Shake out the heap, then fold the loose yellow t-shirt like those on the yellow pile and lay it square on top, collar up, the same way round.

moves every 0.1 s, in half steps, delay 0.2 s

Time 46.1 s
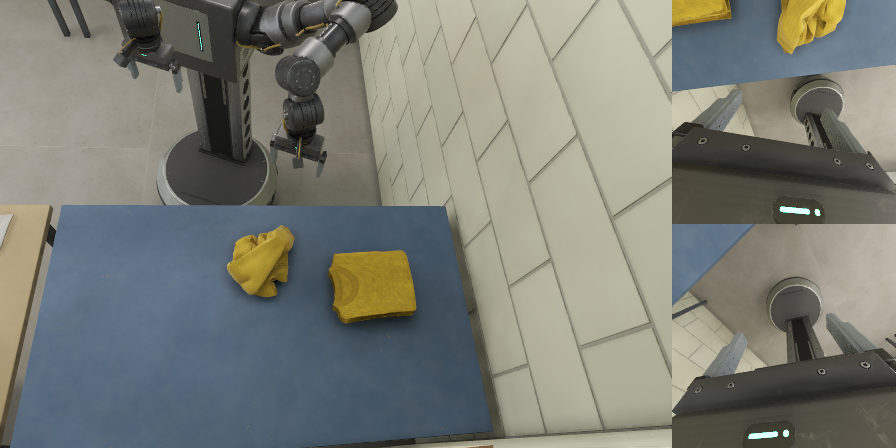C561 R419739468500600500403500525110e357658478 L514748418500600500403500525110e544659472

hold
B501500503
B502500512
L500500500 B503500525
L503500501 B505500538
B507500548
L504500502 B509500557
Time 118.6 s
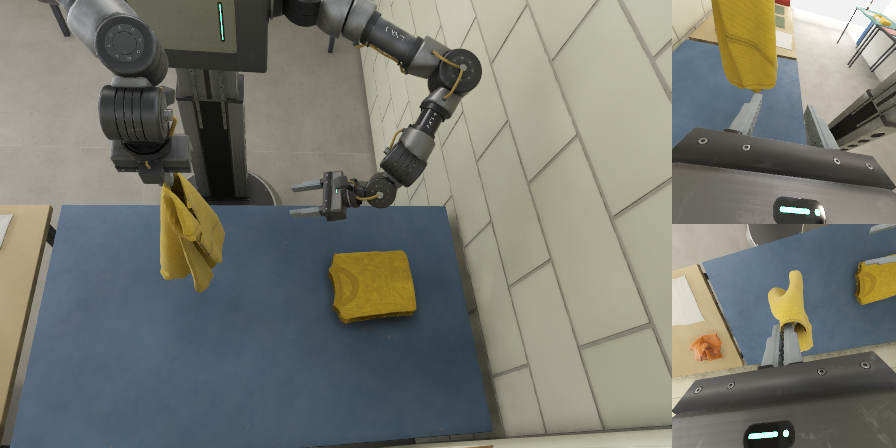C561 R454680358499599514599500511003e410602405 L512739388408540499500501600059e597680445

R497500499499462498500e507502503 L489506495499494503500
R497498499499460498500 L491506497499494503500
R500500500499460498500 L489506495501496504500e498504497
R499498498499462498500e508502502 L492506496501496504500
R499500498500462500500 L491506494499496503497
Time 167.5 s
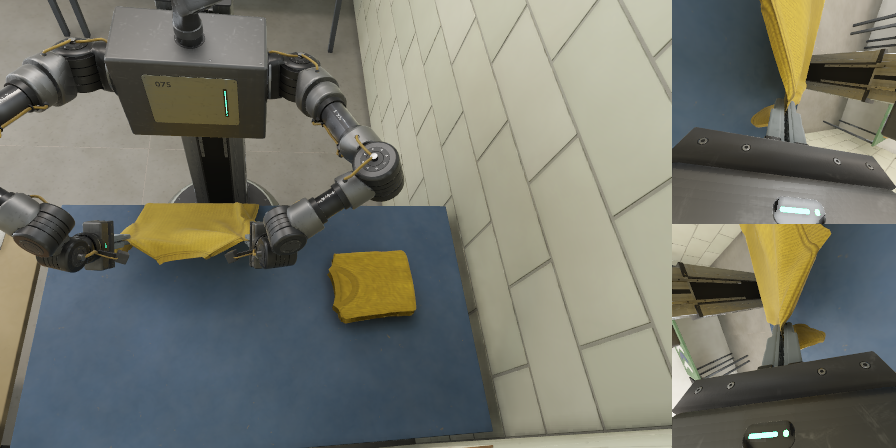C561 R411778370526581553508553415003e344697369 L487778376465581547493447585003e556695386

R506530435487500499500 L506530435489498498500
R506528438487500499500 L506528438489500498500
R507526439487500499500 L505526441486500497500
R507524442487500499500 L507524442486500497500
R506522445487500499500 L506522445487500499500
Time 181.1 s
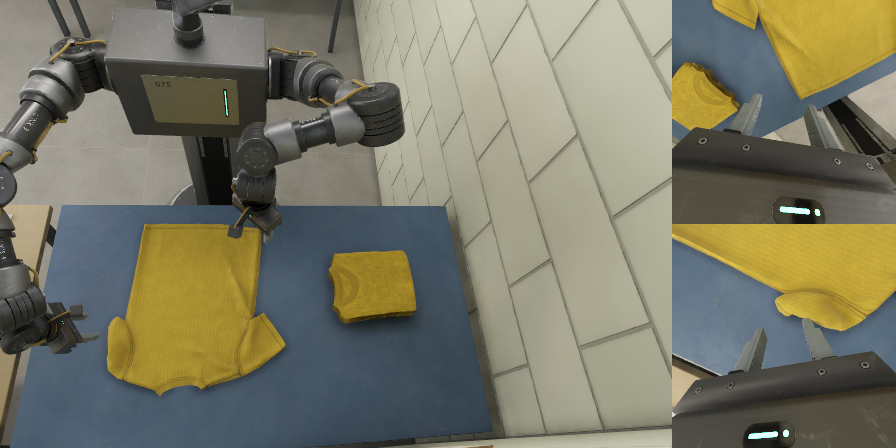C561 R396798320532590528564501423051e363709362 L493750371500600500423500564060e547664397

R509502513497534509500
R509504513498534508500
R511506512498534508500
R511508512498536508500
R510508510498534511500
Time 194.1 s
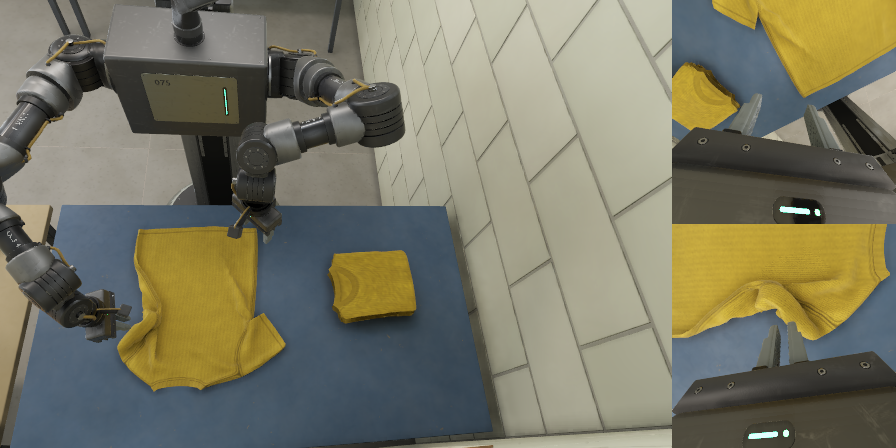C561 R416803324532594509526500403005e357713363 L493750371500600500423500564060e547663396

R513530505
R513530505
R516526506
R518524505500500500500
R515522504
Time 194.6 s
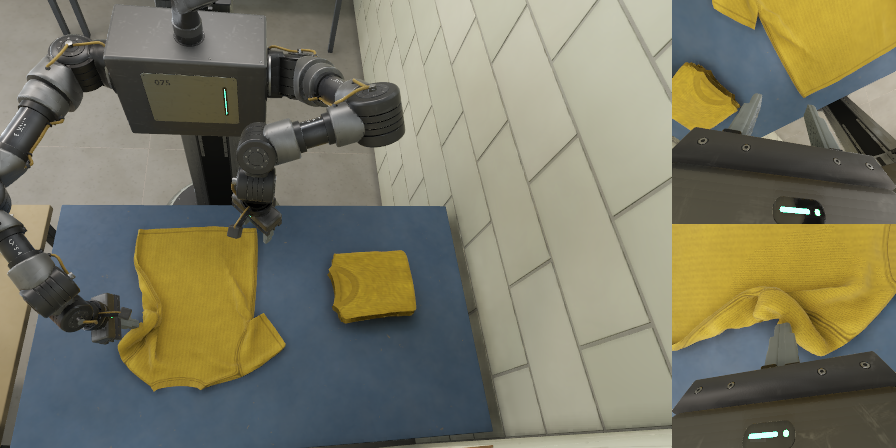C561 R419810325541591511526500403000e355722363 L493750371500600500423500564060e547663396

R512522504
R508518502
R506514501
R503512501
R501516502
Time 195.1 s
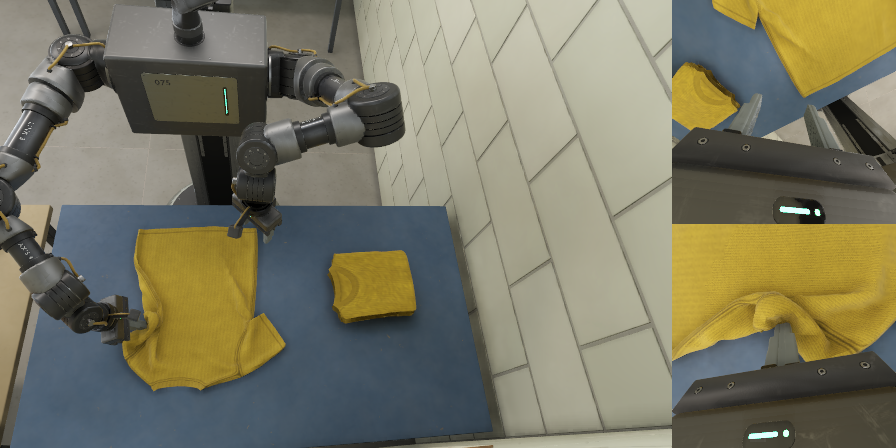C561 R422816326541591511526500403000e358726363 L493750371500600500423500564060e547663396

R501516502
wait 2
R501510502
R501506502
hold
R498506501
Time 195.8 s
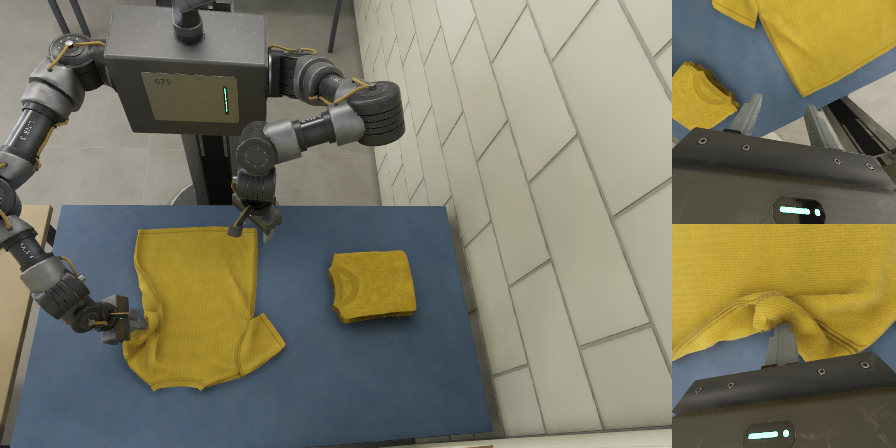C561 R422816326541591510526499403000e358726363 L493750372500600500423500564060e547663396

R493506500
R488506496
R481506494
R476506493
R470506491
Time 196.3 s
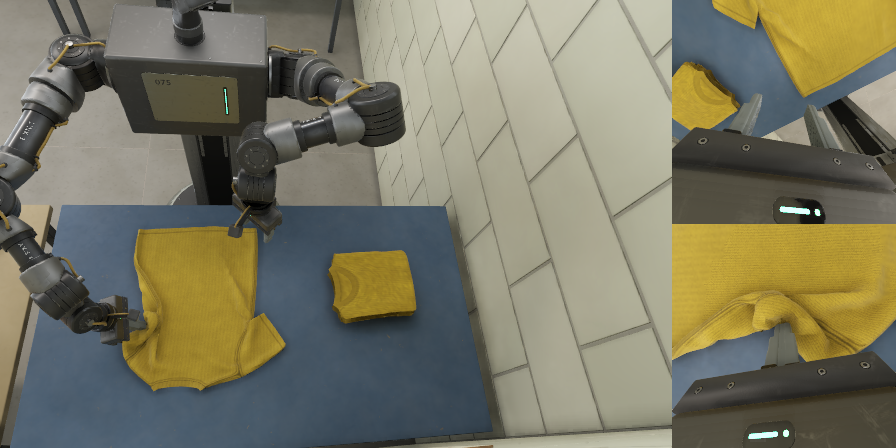C561 R422816325541591511526500404000e358726363 L493750372500600500423500564060e547663396

R467506491
R463506489
R460506488
R457506486
R455506487
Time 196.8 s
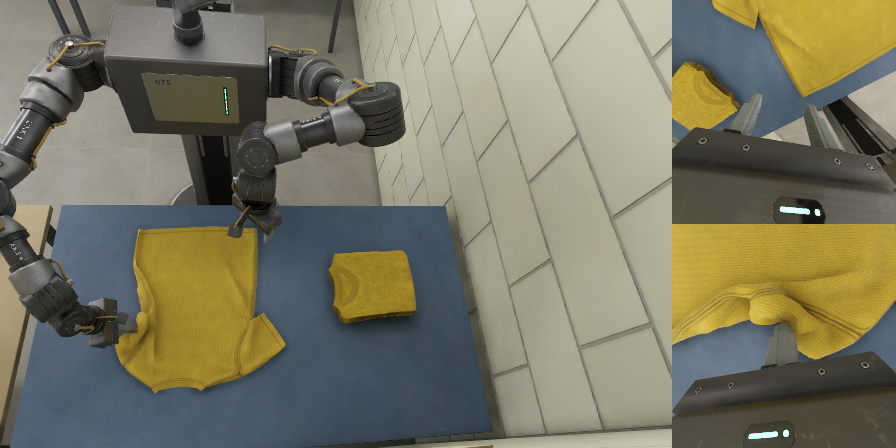C561 R415816323541590511526499403000e355726364 L493750372500600500423500564060e547663396

R470506491
R486506497
hold
R496506501
hold
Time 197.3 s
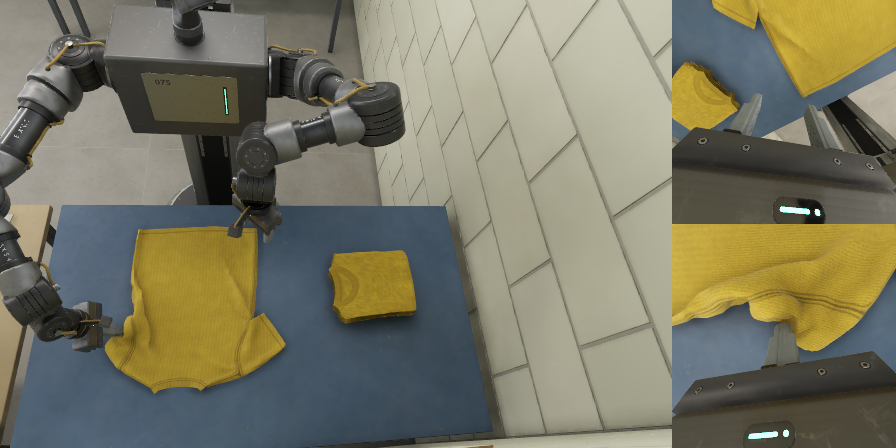C561 R408816321541590511526499403000e353725364 L493750372500600500423500564060e547663396

hold
R487506492
R477506484
R473506482
R476506483
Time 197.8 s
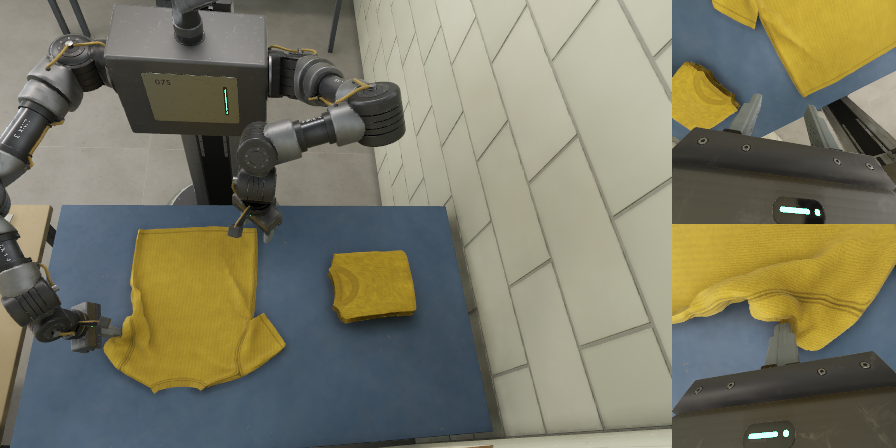C561 R406816320541591511526499403000e353725364 L493750372500600500423500564060e547663396

R477506484
R477506487
R478506489
R479504490
R483496492
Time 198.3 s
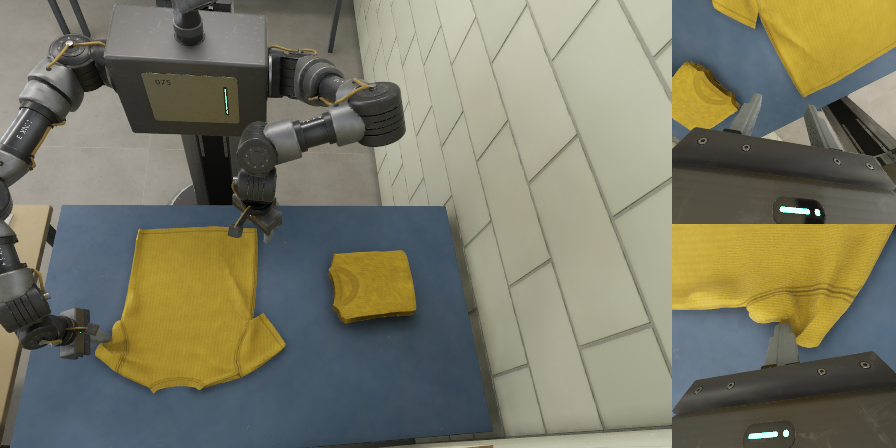C561 R401816316541590511526500404000e354725364 L493750372500600500423500564060e547663396

R485488496
R485474496
R488466496501500502511e494468499
R489462498499494506500
R491464497495488511523
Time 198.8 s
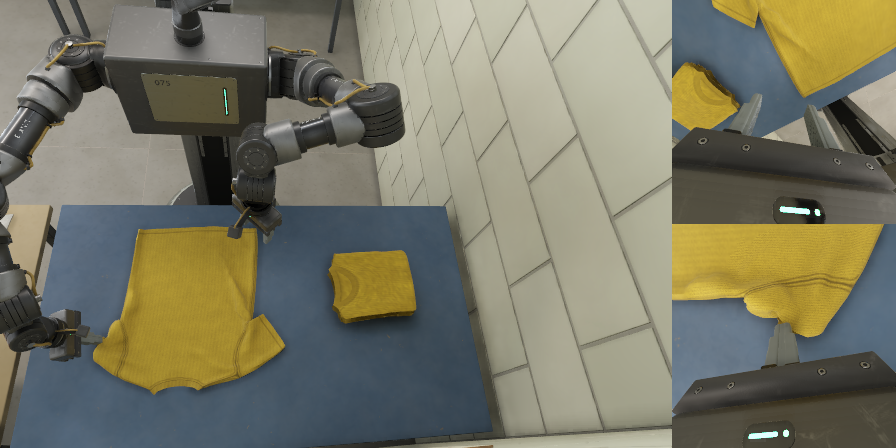C561 R397813314541591511526500403000e354723364 L493750371500600500423500564060e547663396

R489464495493486515500
R489464495494486516518
R488464496496484515500
R489462498495484513511
R489460495493486515500
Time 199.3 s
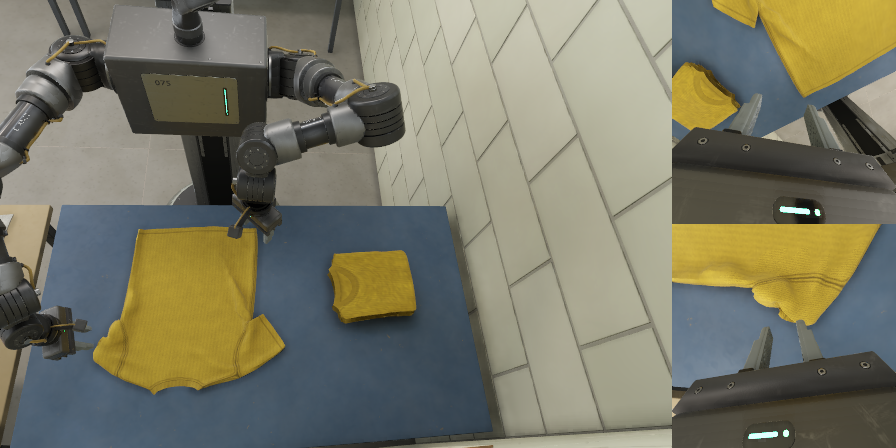C561 R394803313530595511536499407034e355713363 L493750371500600500423500564060e547663396

R491460497493486515500
R493474497
R499490498501496504500
R500500500501500502500
hold
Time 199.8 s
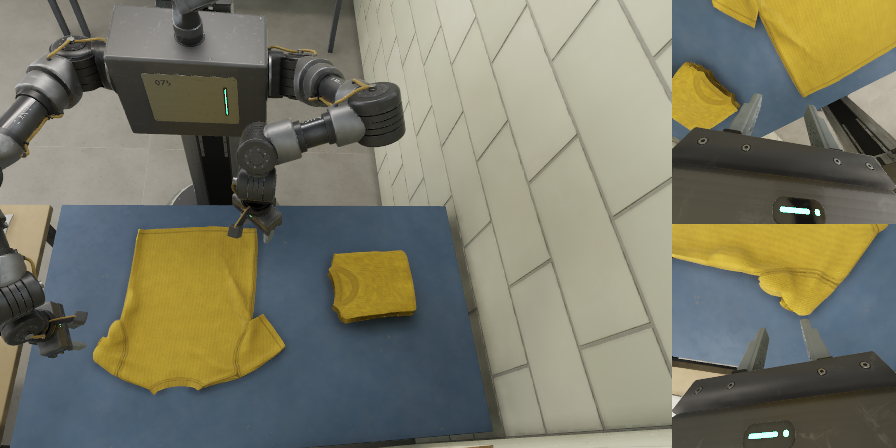C561 R392795313519598509545500411045e359704363 L493750371500600500423500564060e547663396

hold
R499512513498488504500
R500526524493478507500
R500534529491474508500
R501532526491472508500
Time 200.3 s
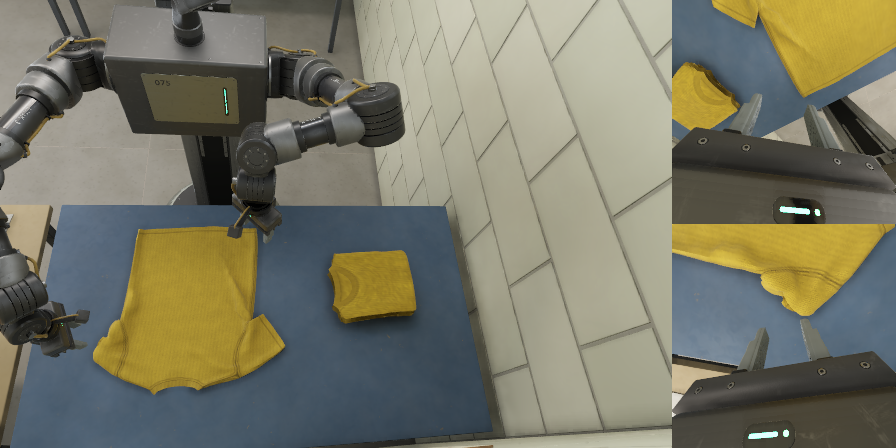C561 R392797314516598510550500413045e360704363 L493750371500600500423500564060e547663396

R501530523492472510500e494516499
R502530521492472510500e499514498
R501530516493472507500
R501530512493472507500
R503526508491472508500e508512497
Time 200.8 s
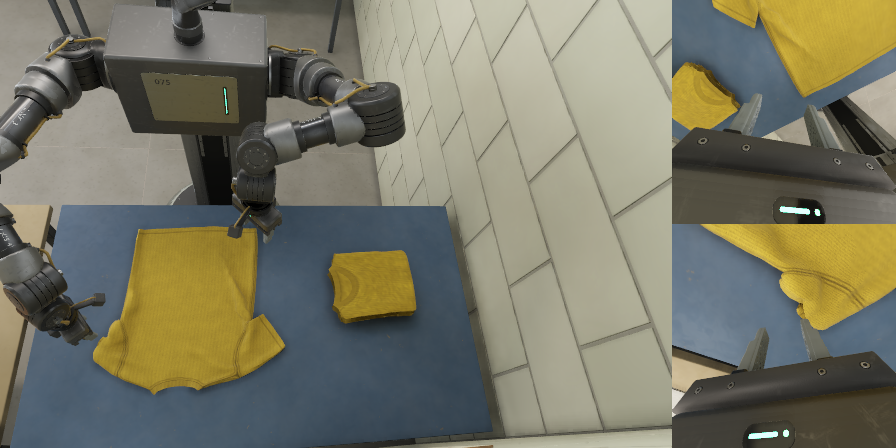C561 R392805320506600505569499428045e357706363 L493750371500600500423500564060e547663396

R502526506492474510500e505522497
R504526502495484506500e508522497
R506526501e505518497
R504526499
R503526498
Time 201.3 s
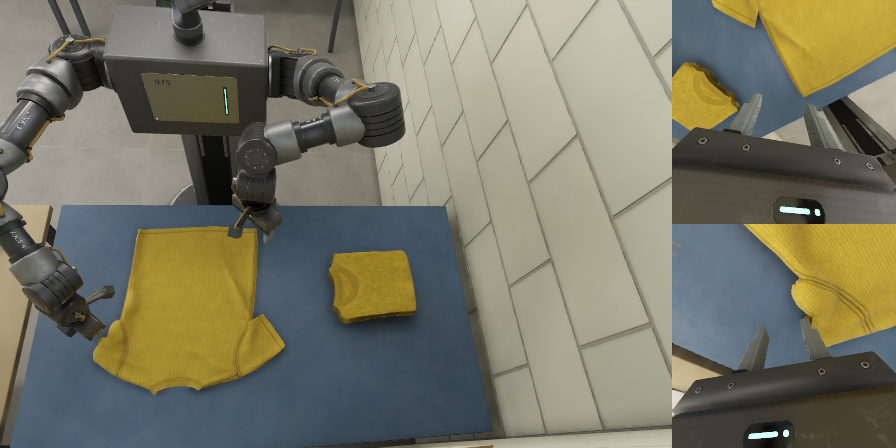C561 R393812321500600500582500443045e359710362 L493750371500600500423500564060e547663396

R504524495
R504520495
R503514498
hold
hold
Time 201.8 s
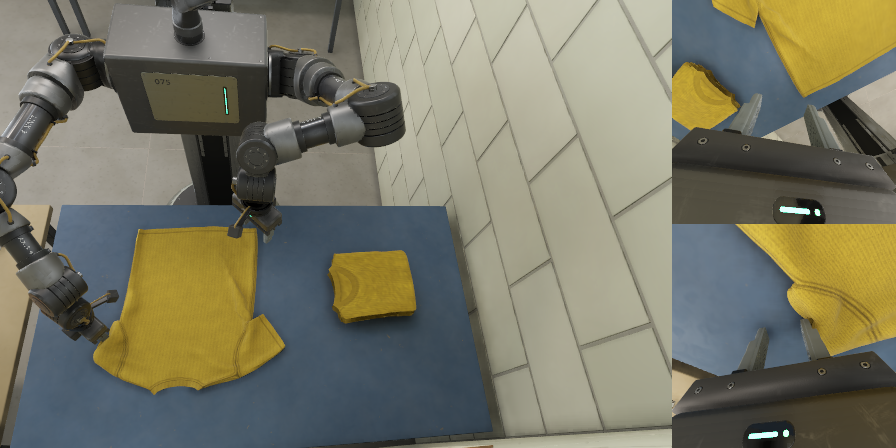C561 R394817320500600500582500443045e361714362 L493750372500600500423500564060e547663396

hold
R500506500
R497504499
R494504499503494501500
R488504496501490502500
R481504494501488502500
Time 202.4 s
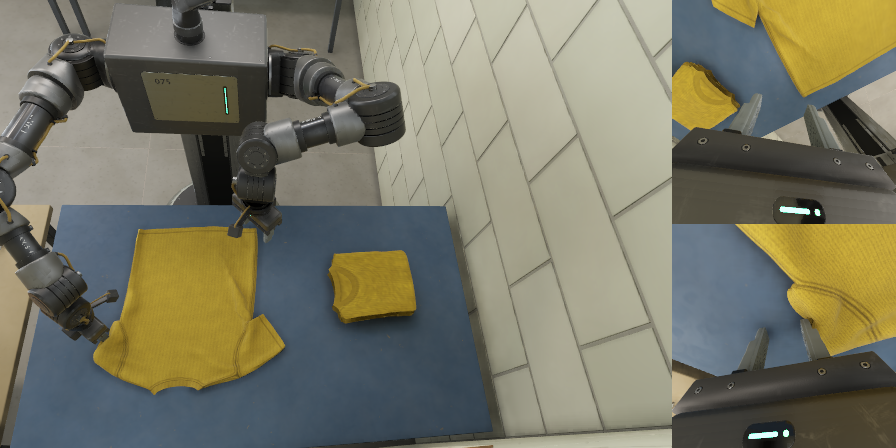C561 R394817320500600499582499443045e361715362 L493750372500600500423500564060e547663396

R477504491501488502500
R473504489501488502500e492510498
R470504489501488502500e488514501
R472504488501488502500
R475504488501488502500
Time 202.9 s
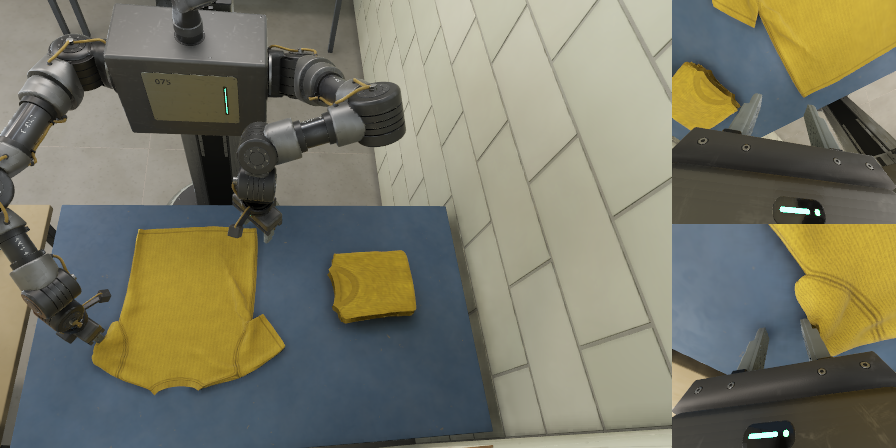C561 R390817319500600500587500451045e360715362 L493750372500600500423500564060e548663396

R478504489501488502500
R479504487501488502500
R481504486501488502500
R483504485500488500500
R484504484498488501500e501512497
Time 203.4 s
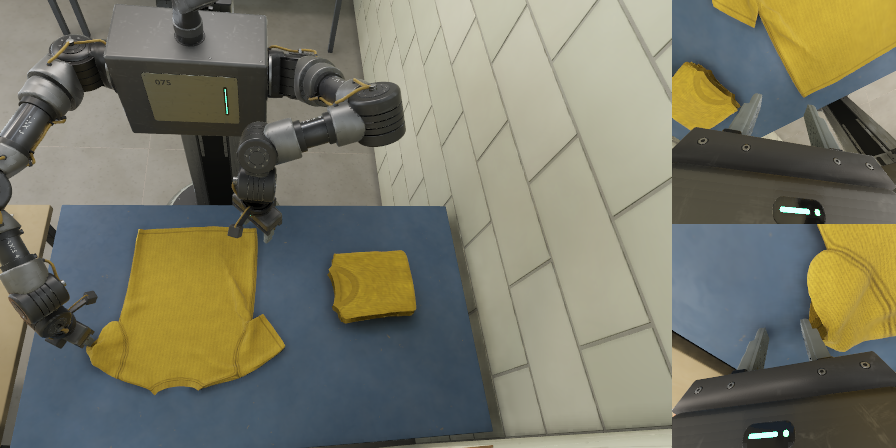C561 R385817316501600500592500460045e358716362 L493750372500600500423500564060e547663396

R484504484499488503500e506514498
R484504484501488502500
R487504485501488502500
R492504491
R495504496
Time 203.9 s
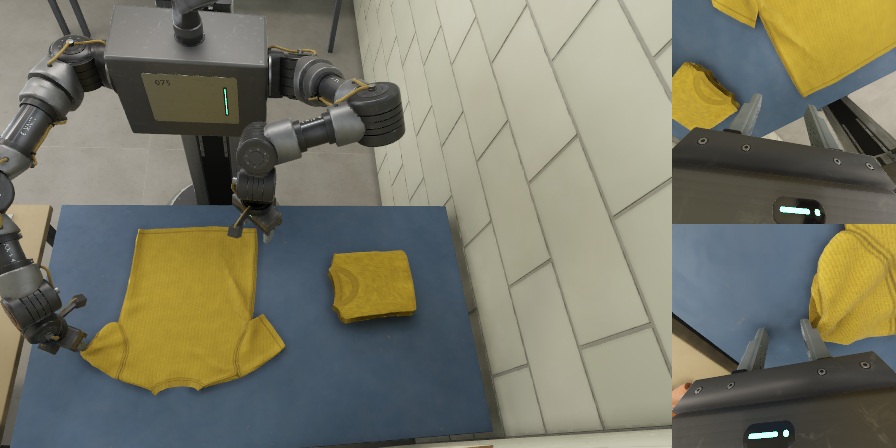C561 R381817312501600500596499471045e359717362 L493750372500600500423500564060e547663396

hold
hold
hold
R498492501
R499480503
R502472503
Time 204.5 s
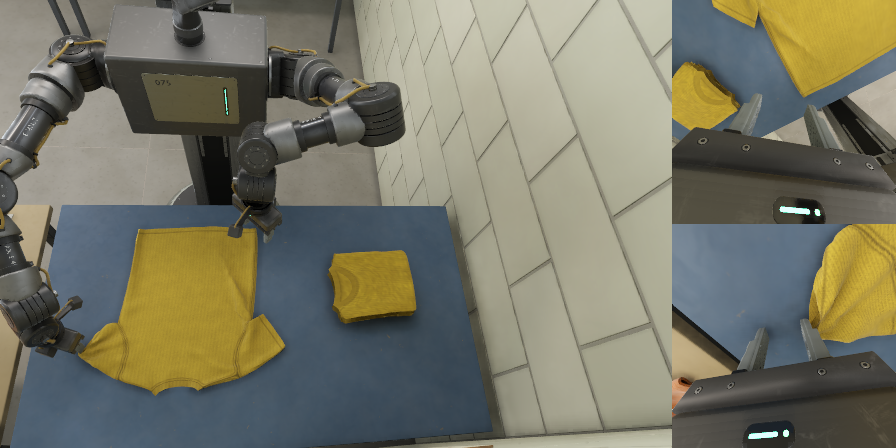C561 R380817311500600500597500474045e360717362 L493750372500600500423500564060e547663396

R505468507500500500503
R506468505500504500500
R507470507500510500505
R509470506500512500500
R511470509500512500500
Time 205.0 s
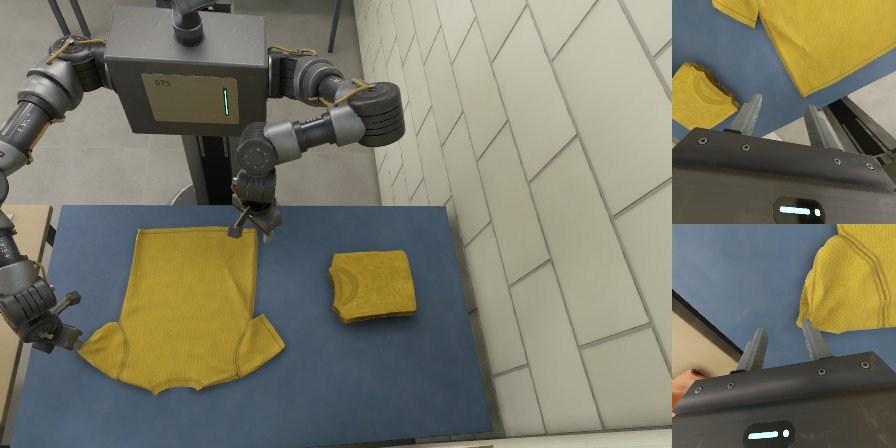C561 R381810312500600500596500472050e358713362 L493750371500600500423500564060e547663396

R514470510500512500500
R517470510500512500505
R518470512500512500500
R518474512500512500500
R512482507
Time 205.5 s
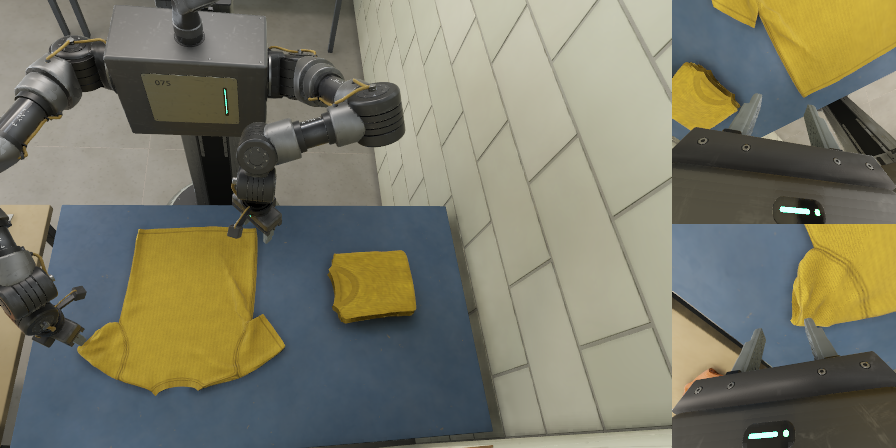C561 R385802314500600500593500462055e356708363 L493750371500600500423500564060e547663396

hold
hold
hold
hold
R516518491500508500493
R534536482500514500487
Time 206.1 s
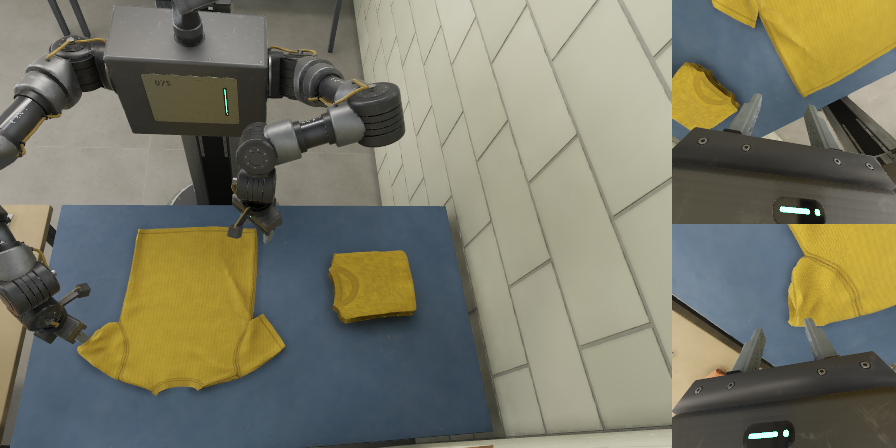C561 R386799315500600500591500458055e356706363 L493750371500600500423500564060e547663396

R540546477500518500500
R535542481500518500494
R524538486500518500500
R516532491500518500500
R508530497
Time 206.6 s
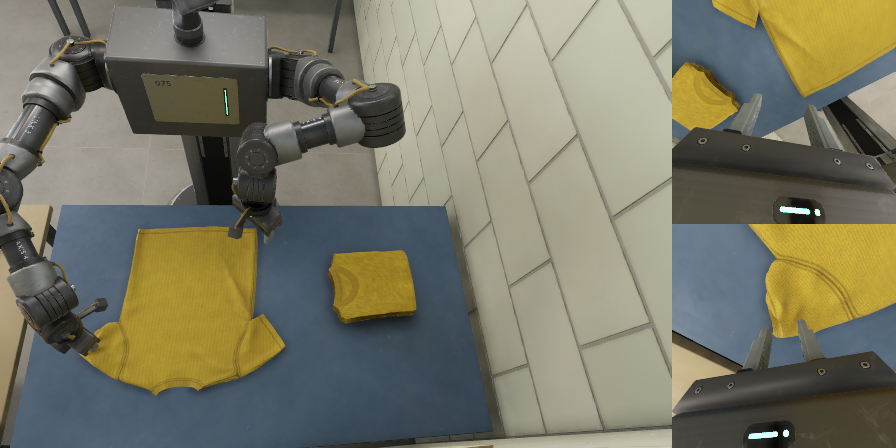C561 R394808311500600500585500447036e365713361 L493750371500600500423500564060e547663396

R502526499
R500524500
R500520500
R500518500
R500514500
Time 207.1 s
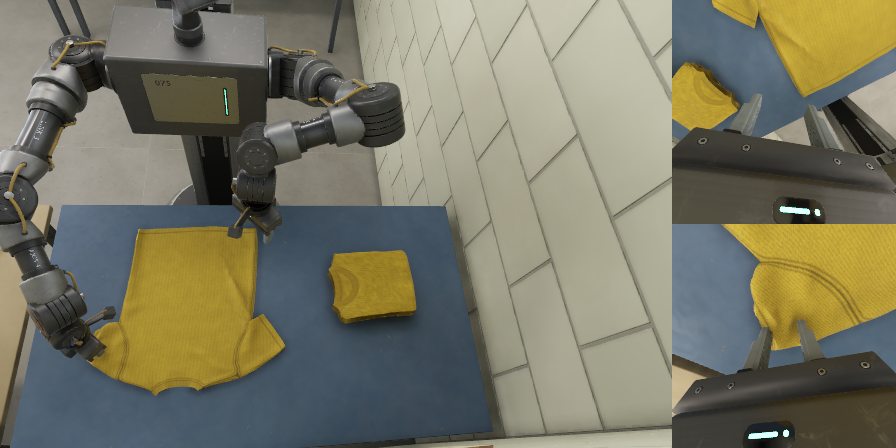C561 R395814310500600500581500441036e370719360 L493750371500600500423500564060e547663396

R500508500
hold
hold
R502506499500500500494
R503506498500500500490
R505506497
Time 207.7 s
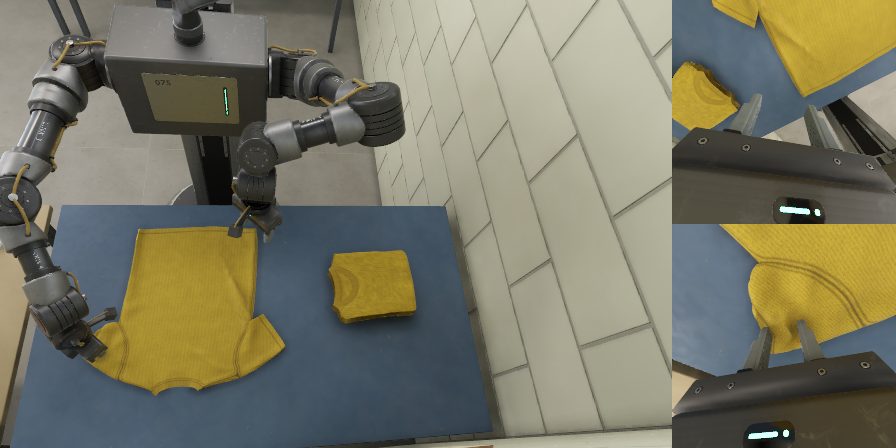C561 R395817310500600500581500442036e371721360 L493750372500600500423500564060e547663396

R505506497500500500495
R505506497
R505506497500500500495
R505506497
R505506497502500499496
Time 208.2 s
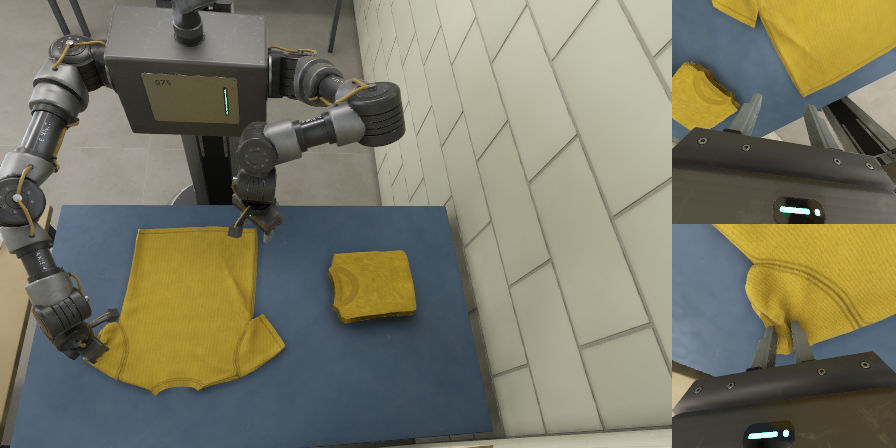C561 R396817309500600500581500441022e373721360 L493750372500600500423500564060e547663396

R505506497
R505506497500500500496
R505506497
R506506498500500500497
R506506498
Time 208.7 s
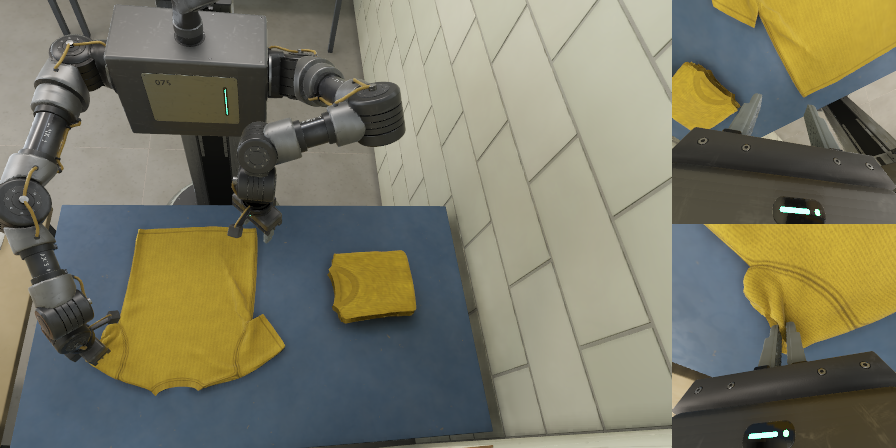C561 R397817308500600501581500441009e375722360 L493750372500600500423500564060e547663396

R505506497
R503506498
hold
hold
hold
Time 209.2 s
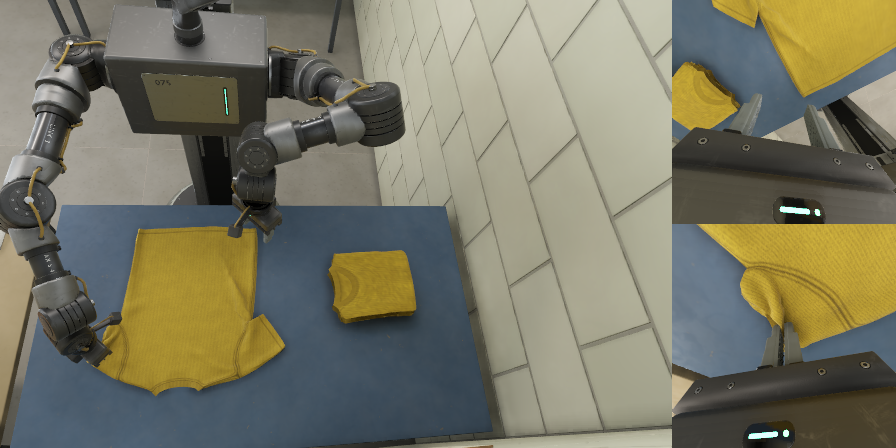C561 R398817308500600500581501441004e377722360 L493750372500600500423500564060e547663396

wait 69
R506492501497494499500
R513478501497488499500
R517468500497484499500
R520466501497484499500
R523466501496484501500
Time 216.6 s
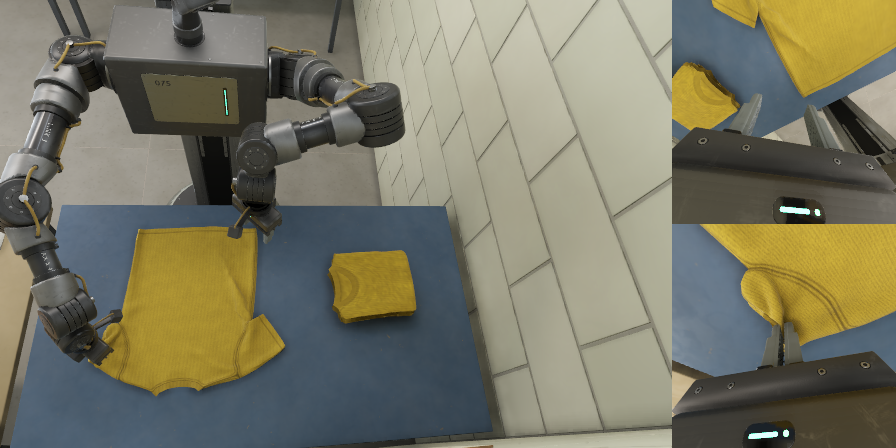C561 R400815308500600499583500444004e376720360 L493750371500600500423500564060e547663396

R524468500496484501500
R524470500497482499500
R526470502497482499500
R530470501496480501500
R533470502494476502500
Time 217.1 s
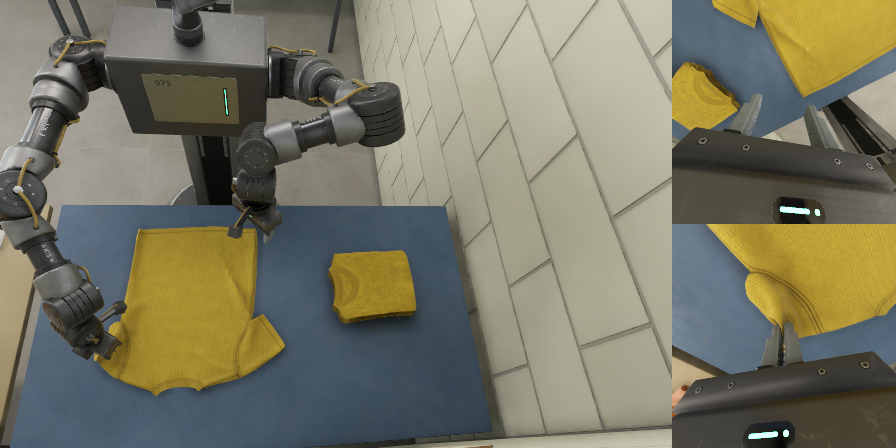C561 R406806308500600496591498459004e376714360 L493750371500600500423500564060e547663396

R537470501494472502500
R538470503494472502500
R544472504494472502500
R546474503494472502500
R544482504494472502500e524476503
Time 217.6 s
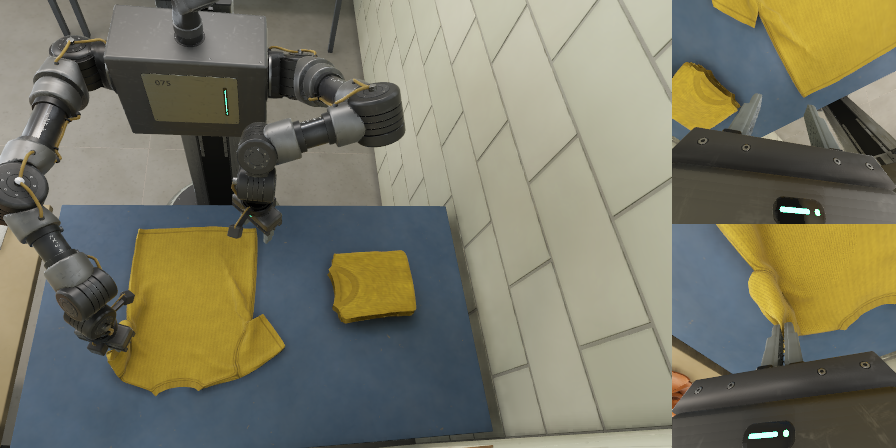C561 R415798308500600491598498480004e379708360 L493750371500600500423500564060e547663396

R543486502494472502500
R541496503495472503500
R540504502496472508500
R540512502495472511500
R541516503495474511500
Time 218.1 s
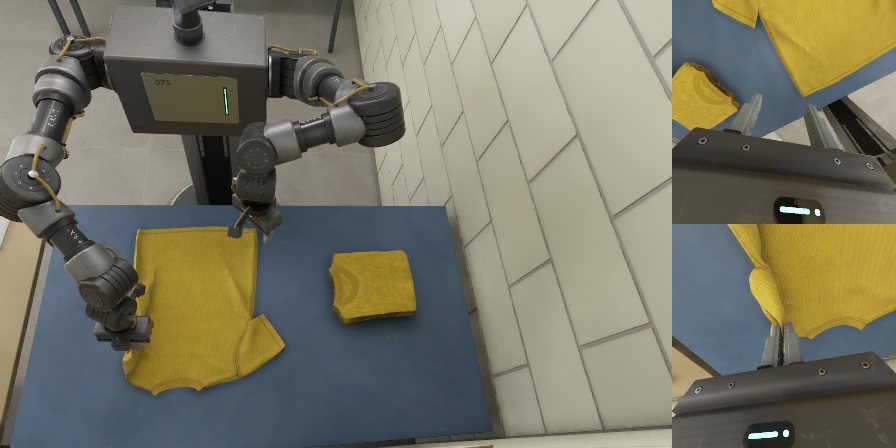C561 R425795309501599486600500502004e386703360 L493750371500600500423500564060e547663396

R541520503494474509500
R538522503494474509500
R536524502495472511500e543524507
R536524502495472511500e544528508
R536524502495476511500e547532509
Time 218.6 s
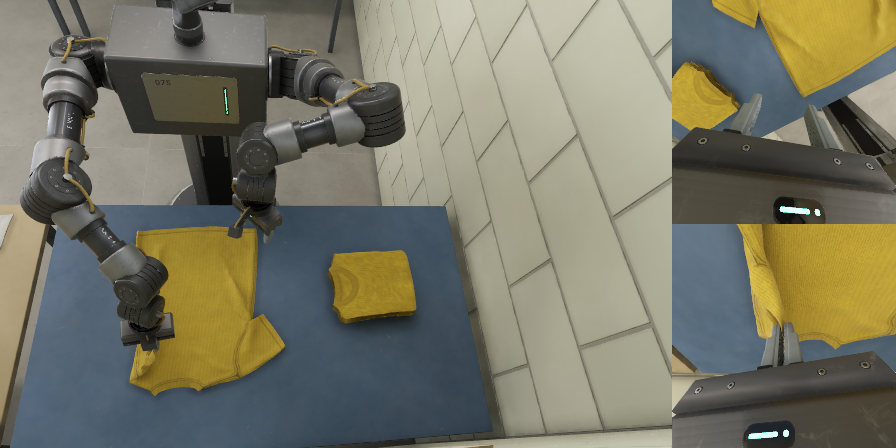C561 R436800309495598481595510528004e398705362 L493750371500600500423500564060e547663396

R534524503496478512500e551534514
R531526503497480514500e556536515
R529532504497480514500e556542518
R530526501498480511500e556540522
R527532504499480513500e553548524 Le500504500
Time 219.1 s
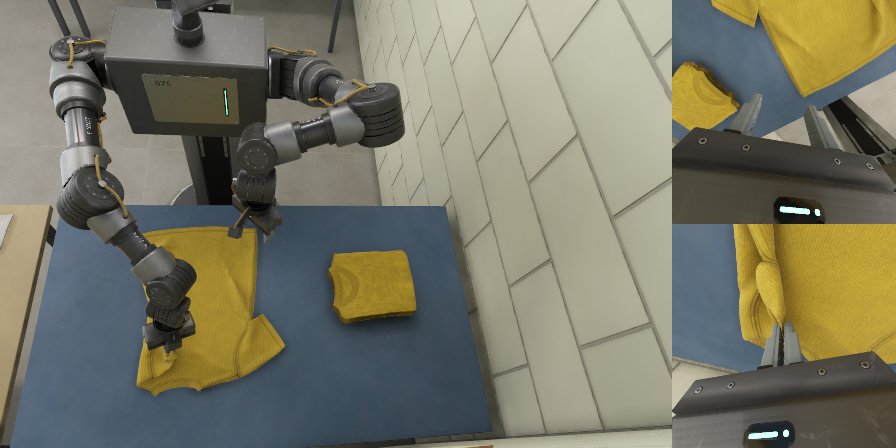C561 R445806310489597477586521546004e411714364 L493750371500600500423500564060e547664396

R516520501
hold
hold
hold
hold
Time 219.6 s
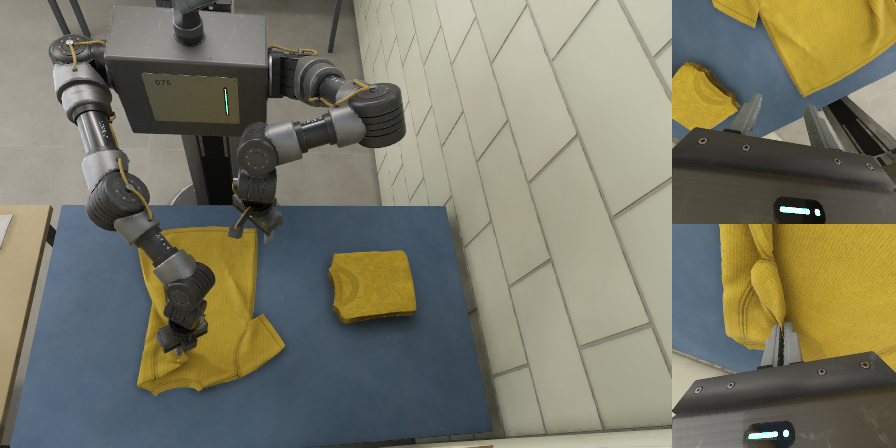C561 R449811310485596475579527555004e421721368 L493750371500600500423500564060e548663396

hold
R507508500
R510514500
R514516503
R511510502500498500507
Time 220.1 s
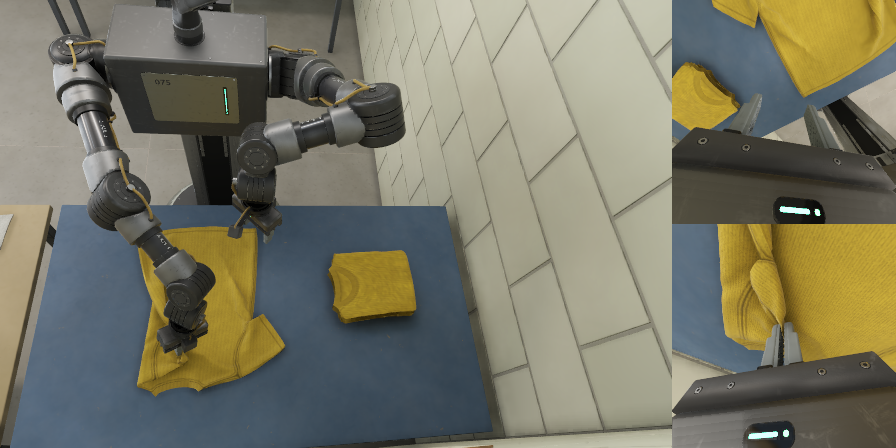C561 R450812310485596475579527555004e421722369 L493750371500600500423500564060e548663396

R511506502
R509502503500500500515
R509502506
R507500507500500500510
R508500509
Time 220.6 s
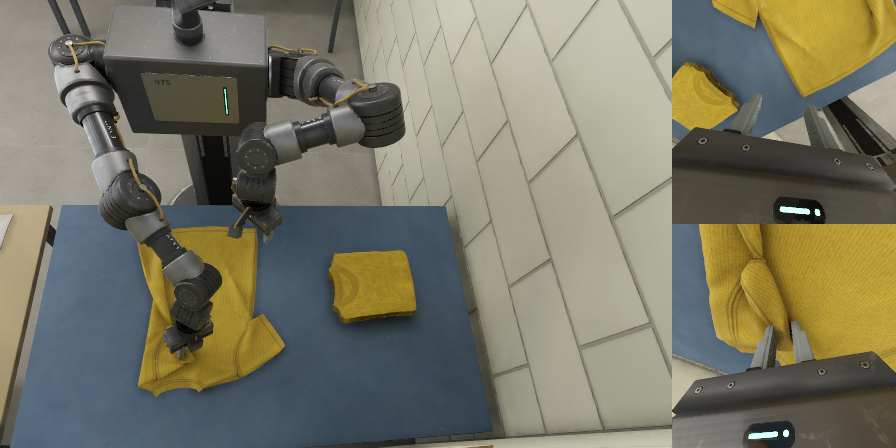C561 R452814310485596475579527555022e425725371 L493750371500600500423500564060e548663396

R508498509
R511494509
R514488510
R517480510
R517474510
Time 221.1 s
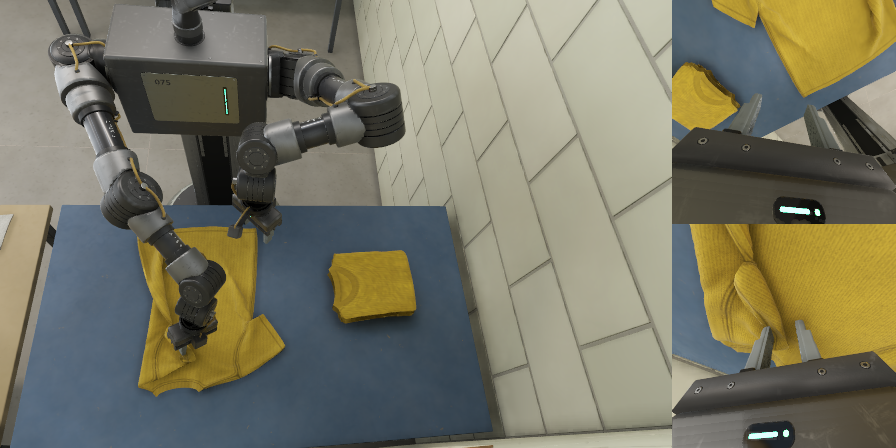C561 R455814312485596475579527555032e426725371 L493750371500600500423500564060e548663396

R514470510
R509470513500502500500
R498468518502506496500
R490468524505510494500
R478464532508512490500
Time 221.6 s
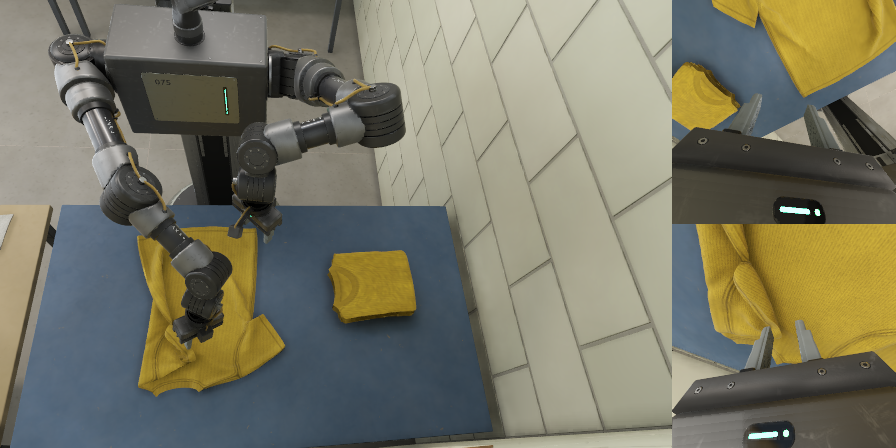C561 R459807315485596475579527555032e427720371 L493750371500600500423500564060e548663396

R471462539508512490503
R461458546508512490500e418442472
R456458552508512490500e417440477
R452458557508512490500e415440483
R451462560509512492500e417446489
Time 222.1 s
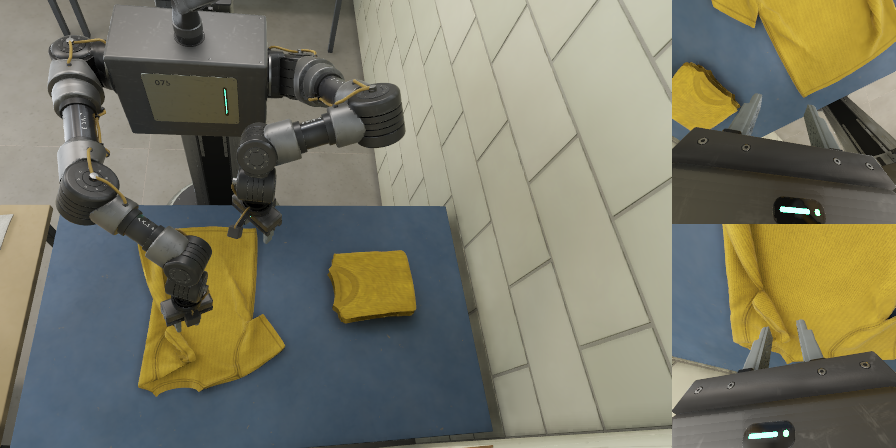C561 R453798324490598481586518548035e411708364 L493750371500600500423500564060e548663396

R448468562510514490500
R447474561510514490500
R450480558510512490500
R455488558509512492500
R458494555507512495500
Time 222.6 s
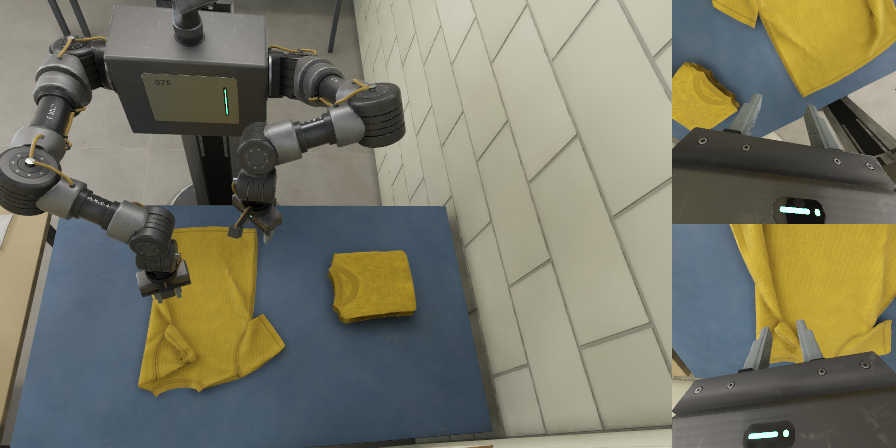C561 R440789340498599488592507538035e389697362 L493750371500600500423500564060e548663396

R461500553505510497500
R463502549504510499500e465484505
R463502549504510499500e474474508
R463502549504510502500e475482505
R465504551506508501500e471494503
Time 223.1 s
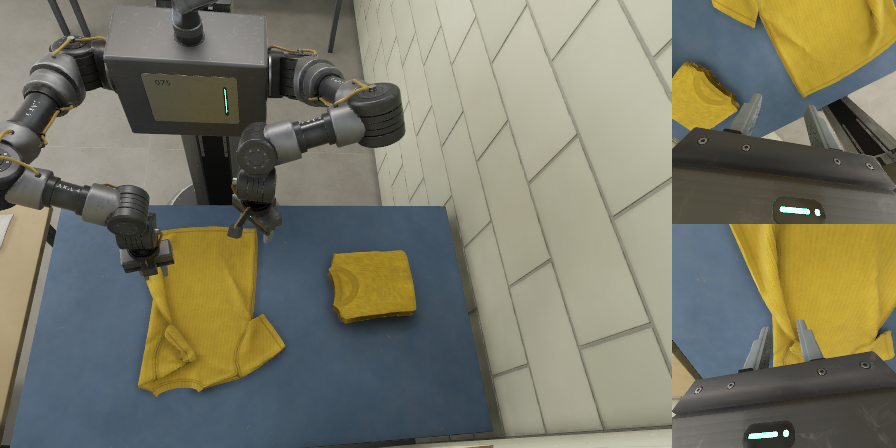C561 R430788353501600493596501529035e374695362 L493750371500600500423500564060e548663396

R465506551504508499500
R463508549503508501500
R465512551503510501500
R466512550504510499500
R467514551504510499500
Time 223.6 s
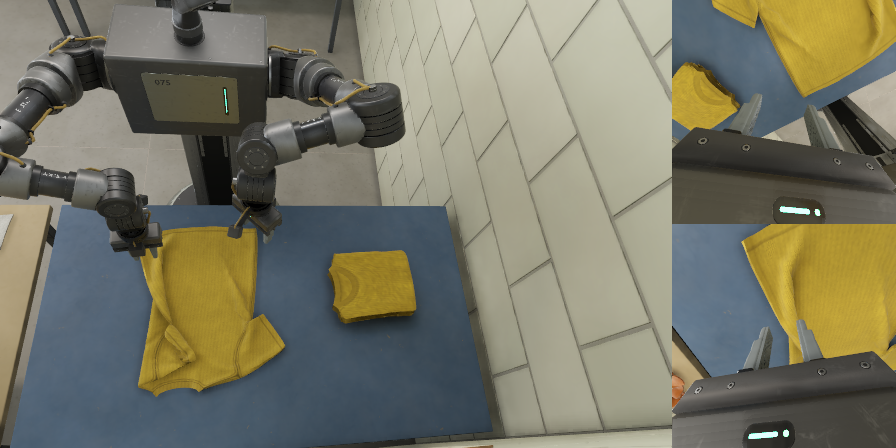C561 R422789365500600495597501523035e367693363 L493750371500600500423500564060e548663396

R467518551503508501500
R467524551503508501500
R467526551506510501500
R467528551506510501500e489522498
R469530548503508501500e493524497
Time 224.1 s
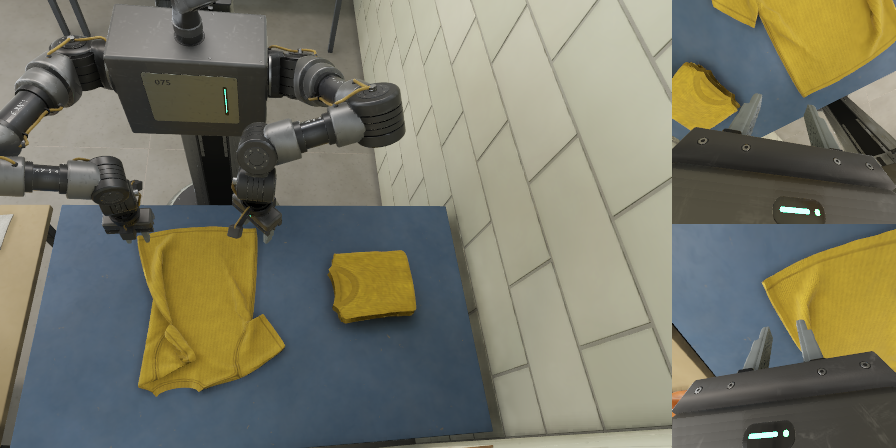C561 R413794379500600498599500514035e362697363 L493750371500600500423500564060e548663396

R483520531
R493508512
hold
R500500500
hold
